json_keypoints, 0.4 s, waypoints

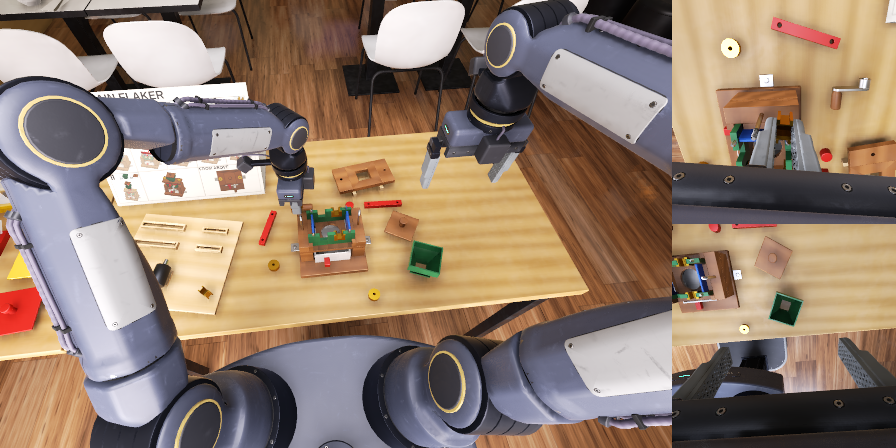R 365 -256 332, 0 0 -100, 0 -100 0, 110. L 472 35 147, 0 0 -100, 99 -13 0, 14. Base. Camera 42 -8 733, 53 -6 -84, -11 -99 0
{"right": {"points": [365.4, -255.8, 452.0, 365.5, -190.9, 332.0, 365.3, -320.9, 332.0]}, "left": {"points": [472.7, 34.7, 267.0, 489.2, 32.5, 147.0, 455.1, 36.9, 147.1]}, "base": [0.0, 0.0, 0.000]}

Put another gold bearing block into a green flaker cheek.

{"right": {"points": [365.5, -256.5, 451.8, 365.5, -191.5, 331.8, 365.2, -321.5, 331.8]}, "left": {"points": [474.6, -20.5, 261.2, 485.1, -21.5, 141.2, 464.8, -21.4, 141.2]}}
